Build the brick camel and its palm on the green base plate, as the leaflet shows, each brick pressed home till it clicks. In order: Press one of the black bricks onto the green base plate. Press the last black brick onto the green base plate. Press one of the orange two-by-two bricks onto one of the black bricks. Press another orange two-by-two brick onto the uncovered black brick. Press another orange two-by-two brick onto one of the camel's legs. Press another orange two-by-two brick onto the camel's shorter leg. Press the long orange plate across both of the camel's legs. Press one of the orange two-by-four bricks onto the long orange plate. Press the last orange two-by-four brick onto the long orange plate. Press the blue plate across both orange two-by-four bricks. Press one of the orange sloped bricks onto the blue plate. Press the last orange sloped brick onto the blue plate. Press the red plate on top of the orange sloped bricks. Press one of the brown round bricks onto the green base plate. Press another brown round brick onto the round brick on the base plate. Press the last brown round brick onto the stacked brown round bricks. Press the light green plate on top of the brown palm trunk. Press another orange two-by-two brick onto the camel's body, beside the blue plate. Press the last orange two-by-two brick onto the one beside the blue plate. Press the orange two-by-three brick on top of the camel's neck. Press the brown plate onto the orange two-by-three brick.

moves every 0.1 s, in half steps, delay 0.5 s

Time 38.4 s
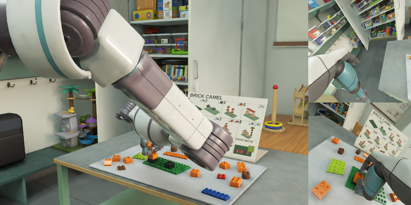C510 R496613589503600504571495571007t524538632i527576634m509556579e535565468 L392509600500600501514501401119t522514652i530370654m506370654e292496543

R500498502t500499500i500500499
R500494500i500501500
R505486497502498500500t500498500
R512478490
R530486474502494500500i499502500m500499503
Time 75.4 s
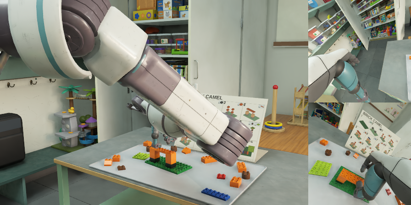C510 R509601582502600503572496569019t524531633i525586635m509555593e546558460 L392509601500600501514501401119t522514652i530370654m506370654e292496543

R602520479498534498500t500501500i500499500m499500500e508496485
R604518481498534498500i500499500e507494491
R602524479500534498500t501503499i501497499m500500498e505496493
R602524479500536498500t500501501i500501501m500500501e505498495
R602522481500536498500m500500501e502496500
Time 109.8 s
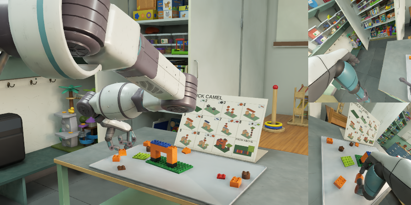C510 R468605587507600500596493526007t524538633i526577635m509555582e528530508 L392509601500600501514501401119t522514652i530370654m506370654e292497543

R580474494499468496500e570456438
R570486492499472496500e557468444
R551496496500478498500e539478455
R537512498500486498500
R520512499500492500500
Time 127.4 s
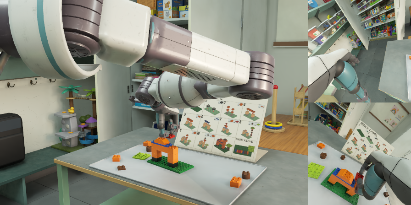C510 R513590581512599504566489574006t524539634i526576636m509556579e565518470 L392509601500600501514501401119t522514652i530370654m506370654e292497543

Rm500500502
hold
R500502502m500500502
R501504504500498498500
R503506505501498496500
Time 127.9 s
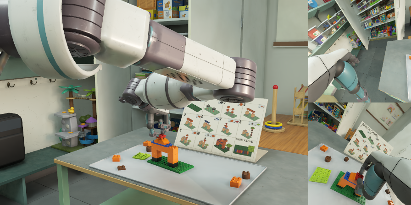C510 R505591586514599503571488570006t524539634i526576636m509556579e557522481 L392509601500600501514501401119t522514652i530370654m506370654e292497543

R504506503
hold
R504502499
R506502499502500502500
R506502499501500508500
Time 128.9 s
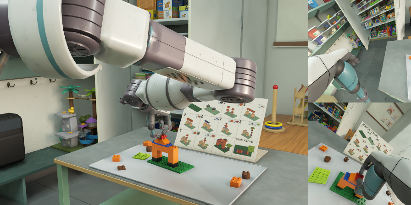C510 R507592587513599504570488570007t525538634i527576636m509556581e558522480 L392509601500600501514501401119t522514652i530370654m506370654e292496543

R502524500i501494497m500500499
R500532500t499506498i501493497m500500498
R500538500t500507498
R500542498t500508498i501492498e496510499
R502540498498498500500e498508500
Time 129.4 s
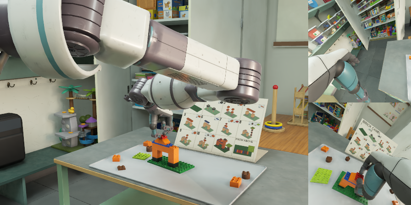C510 R507593587505600503571494570007t525538633i527576636m509555581e559522478 L392509601500600501514501401119t522514652i530370654m506370654e292496543

Re498508500
hold
hold
R500518500t500504500i501496500
R500500500t500501500i500499500
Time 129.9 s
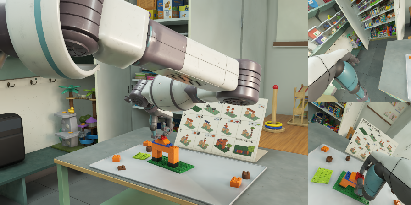C510 R507594587504600505571494570007t525538631i527577634m509555579e559523477 L392509600500600501514501401119t522514652i530370654m506370654e292496543

R500494500t500499500i500501500
R500490502
R497482508502498500500t500498500i500502500
R491478517502494500500t500498500
R483490542502486500500i500502500m500499505e488490523
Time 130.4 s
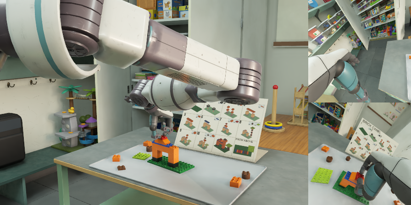C510 R507594586504600504571494571007t525538632i527577634m509555579e560523477 L392509601500600500514500401119t522514652i530370654m506370654e292497543

R478510567500476500500t500499501i500502501m500500507e478496537
R473532587498470502500i499502501m500500507e467506546
R469550594500468502500m500500508e458516550
R469558596502466500500m500500506e454518552
R468566592502466500500i500501500m500499505e447522553
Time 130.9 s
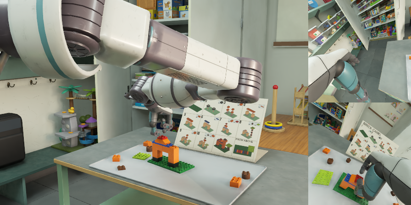C510 R506591589504600505568494573010t525536632i527578634m509555579e560522478 L392508601500600501514501401119t522514652i530370654m506370654e292496543

R468568590500468500500e443524554
R470566589502470500500e439524553
R475564573502474500500m500500501
R482556554502480500500
R489542531
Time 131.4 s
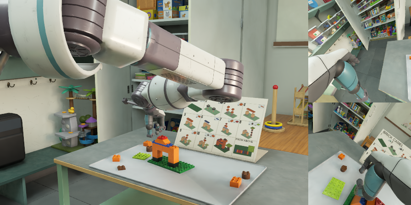C510 R499601611503600504547495588011t525536633i526580635m509555591e551523490 L392509601500600501514501401119t522514652i530370654m506370654e292496543

R496532512502496500500
hold
R500508500
hold
hold
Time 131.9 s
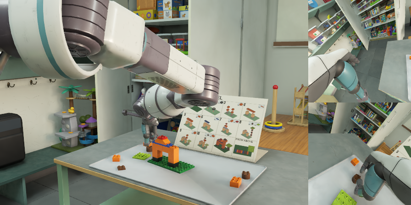C510 R492615630502600504526496596011t525536633i526581635m509554593e536528502 L392509602500600501514501401119t522514652i530370654m506370654e292496543

hold
hold
hold
R500504500
hold
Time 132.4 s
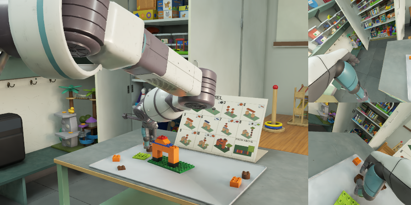C510 R492618631502600505525495597012t525536633i526581635m509554593e534531503 L392509601500600501514501401119t522514652i530370654m506370654e292496543

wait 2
Rt499501500i500499500
Rt499504500i500495500
hold
Ri500495500
Rt500502501i500495500
Rt500498500i500499499
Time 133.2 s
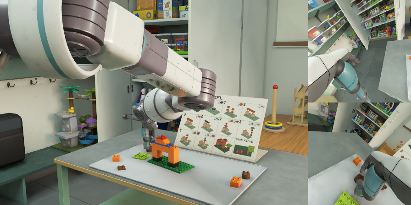C510 R492619631502600505525495597011t525536633i526581635m509554593e533531503 L392509601500600501514501401119t522514652i530370654m506370654e292496543

Rt501501499i501497498m500500497
Rt501504497i501495497m500499496
R500500500t501506498
R502494498t501507498i501493498m500500496
R503486494500498500500m500500496
R510472487500492500500m500500496
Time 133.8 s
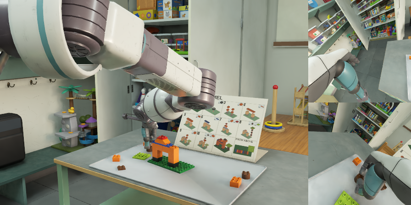C510 R492619631502600505525495597006t524538634i526576636m509554593e533531503 L392509601500600501514501401119t522514652i530370654m506370654e292496543

R518462476500486498500t500507497m500500496e542470476
R535448459502478498500m500500496e567458458
R545438442502470498500e582450440
R555434433502466498500m500500496e588444428
R553432433502464498500
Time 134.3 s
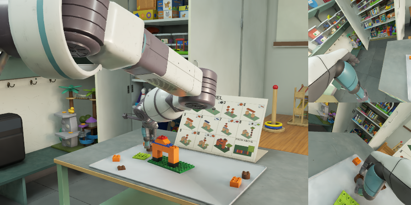C510 R492617630502600505524495597006t524538633i526576636m509554586e536530502 L392509601500600501514501401119t522514652i530370654m506370654e292497543

R553438431500464498500
R551450431500464500500m500502499
R553472433500464500500
R553492433502464500500
R553518431502464500500e538468439
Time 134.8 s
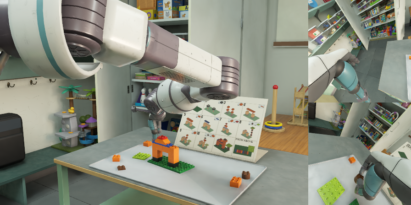C510 R501605619503600508505492600006t524538633i526576636m509554582e551520491 L392509601500600501514501401119t522514652i530370654m506370654e292496543

R553530431502464500500
R553538433502466498500
R550542435502468500500
R548542437502468500500
R550538439502468500500
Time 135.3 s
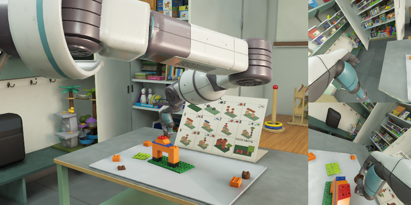C510 R514595602503599511473490596007t524538633i526576636m509555579e566509473 L392509601500600501514501401119t522514652i530370654m506370654e292497543

R545540442502470500500
R540540449502474500500
R525540465500482500500
R515538482500490500500
R503528494
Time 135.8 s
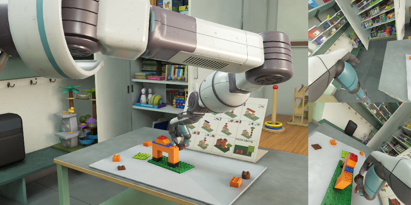C510 R526603586500599514447488584007t524538633i526576636m509556579e573506459 L392509601500600501514501401119t522514652i530370654m506370654e292496543

hold
R500502502
hold
hold
R500502500500498500500
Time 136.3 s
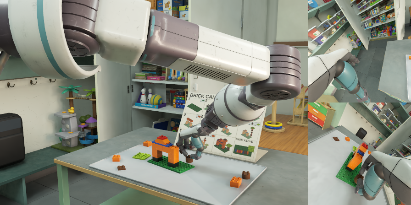C510 R535613576497599515432487572007t524538633i526576636m509556579e574515450 L392509601500600501514501401119t522514652i530370654m506370654e292496543

R500506502500492498500
R500510502500492498500
hold
R502504500
R501500504
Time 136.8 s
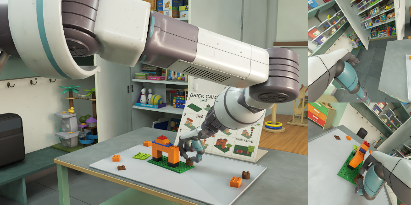C510 R535615575497599515431487572007t524538633i526576636m509556579e573516451 L392509601500600501514501401119t522514652i530370654m506370654e292496543

R499502506498500500500
R499502508492500501500
R501502508488500500500
R501504506488500500500
R499506504490500500500e494492523
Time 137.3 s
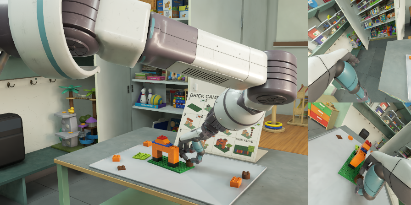C510 R535616576497599515429487569007t524538633i526576636m509556579e572517451 L392509601500600501514501401119t522514652i530370654m506370654e292496543

R500512502492500499500
R500516502494500499500
R500522500
R500528500
R500536498
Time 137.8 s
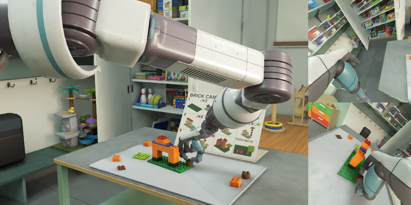C510 R535617577497600508429492570007t524538633i526576636m509556579e571517457 L392509601500600501514501401119t522514652i530370654m506370654e292496543

R499536496
R499536496
hold
hold
R499532496t501507499m500500499
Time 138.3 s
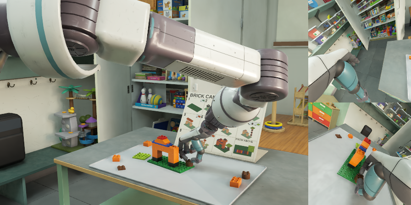C510 R535618578497600505429494570007t524538632i527576635m509556579e570517459 L392509601500600501514501401119t522514652i530370654m506370654e292496543

R498516498t500503500i500496500
R500500500t500499500i500499500m500500501
R500496500i500501500m500500501
R500490500
R500478500t500499500i500502500
R497470506502504500500t500499500i500502500
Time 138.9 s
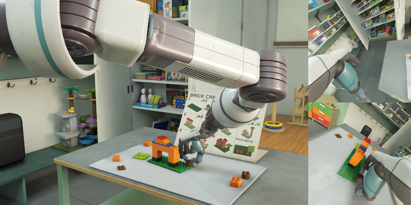C510 R535618578497600505429494570008t524538631i527576634m509556579e570518459 L392509601500600501514501401119t522514652i530370654m506370654e292497543

R492474527500512500500t500499501i499503501m500499505e500480514
R486480552500520500500i499503501m500500507e492482537
R480490580500528500500t500500501i499503501m500500507e481486558
R476500593500534500500t500500501m500500507e473490571
R475504599500538500500m500499506
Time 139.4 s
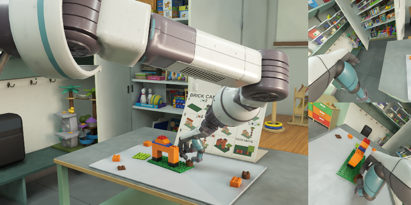C510 R535616578497600505429495570009t524536631i527577634m509556579e571516458 L392509601500600501514501401119t522514652i530370654m506370654e292496543

R475504599500540500500m500499505
R475502599500540498500
R475504599500538498500e446480591
R475506599500538498500e439484592
R477508598500538498500m500500501e434492585
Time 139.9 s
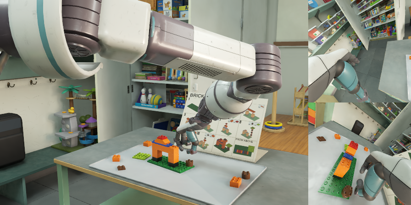C510 R531612595498600505446495584012t524535633i526581635m509555589e566512473 L392509601500600501514501401119t522514652i530370654m506370654e292497543

R480520578500530498500e439508570
R487528557502522498500e450516551
R496532528502512498500
R498530510
R504518501
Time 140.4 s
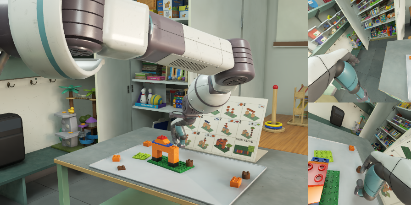C510 R525612617499600504474496596012t524535633i526581635m509554592e555509490 L392508601500600501514501401119t522514652i530370654m506370654e292496543

hold
hold
hold
Rt500501500i500499500
Rt500505500i500495500
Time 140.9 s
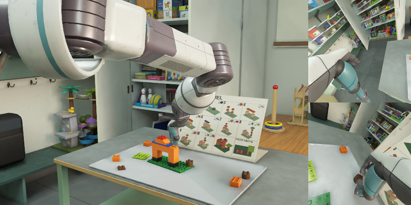C510 R522618630500600504490496599012t524535633i526581635m509554593e544513502 L392509601500600501514501401119t522514652i530370654m506370654e292496543

R500500500
Ri500495500
Ri500495500
Rt500498499i500498499m500500499
Rt501501498i501496498m500500497
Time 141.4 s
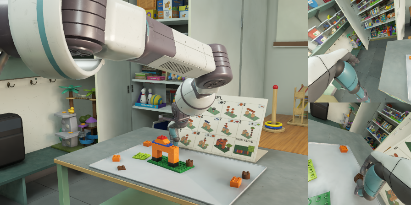C510 R522619630500600505490495599011t524536633i526581635m509554593e544513502 L392509601500600501514501401119t522514652i530370654m506370654e292497543

Rt501505497i501495497m500499496
Rm500500496
R501494496t501508498i501494498m500500496
R501486492500498500500m500500496
R505480479502492500500i501493497m500500496
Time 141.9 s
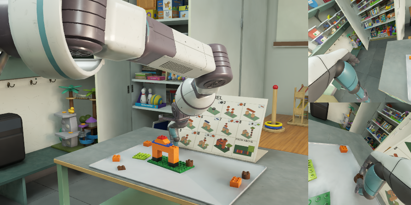C510 R522619630500600505490495599006t524538633i526576635m509554593e544513502 L392509601500600501514501401119t522514652i530370654m506370654e292497543

R510480459502486498500m500500496
R518484434502476498500
R521484414504470499500m500500496e564482427
R525484403504466499500e568484415
R523482400504464499500
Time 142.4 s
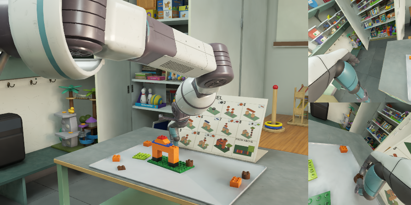C510 R522618629500600505490495599006t524539633i526576636m509554587e545512501 L392509601500600501514501401119t522514652i530370654m506370654e292497543

R523484400504464499500m500501498
R523484402504466501500
R523484400504466501500
R523486402504466501500
R521490414504468501500e528508421
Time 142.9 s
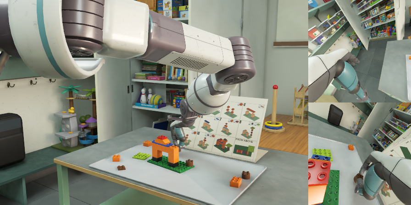C510 R527613610501600509466492594006t524539633i526576636m509554581e562508481 L392509601500600501514501401119t522514652i530370654m506370654e292497543

R517494430502474502500
R512504449500480502500
R509514467500488502500
R504514484500494500500
R503506494500498500500
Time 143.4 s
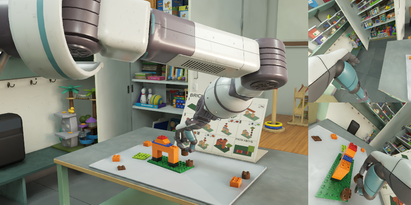C510 R533609586500599514440489579006t524539633i526576636m509555579e573510457 L392509601500600501514501401119t522514652i530370654m506370654e292497543

hold
hold
R500506502500498498500
R500508502501494496500
R500508502
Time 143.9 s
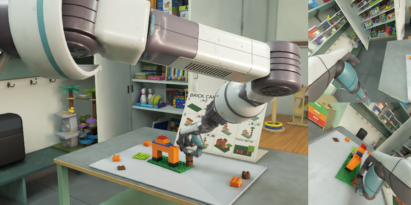C510 R535610576498599515431487571006t524539633i526576636m509555579e574512451 L392509601500600501514501401119t522514652i530370654m506370654e292497543

R500504502
R499504504
R499502504
R499502506496500501500
R499502508492500501500
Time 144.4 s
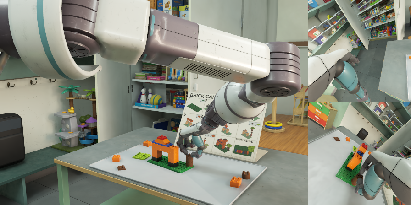C510 R535611576499599515429488569006t524539633i526576636m509555579e574513452 L392509601500600501514501401119t522514652i530370654m506370654e292497543

R501504508488500500500
R501504506488500498500
R499508504490500498500
R500514502492500499500
R500520500
